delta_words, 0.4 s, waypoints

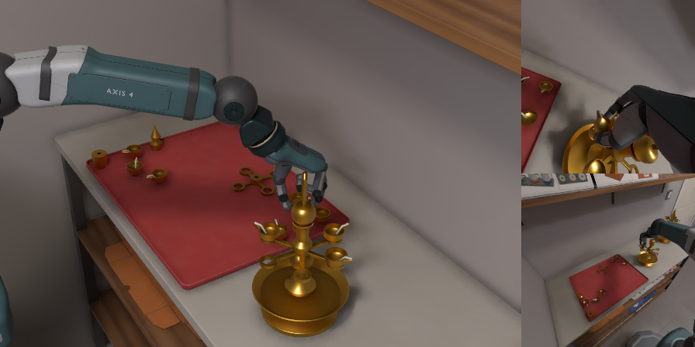R 70 749 1048, 0 100 -1, 100 0 8, 18, tips 15 24 124, 16 69 125, 6 44 63. Base. Camera 930, 0 55 83, 100 0 0

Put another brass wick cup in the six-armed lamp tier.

R right 2 down 10 near 7 tipaway 0 close 15t502509498i501491498m500500500 B500500500
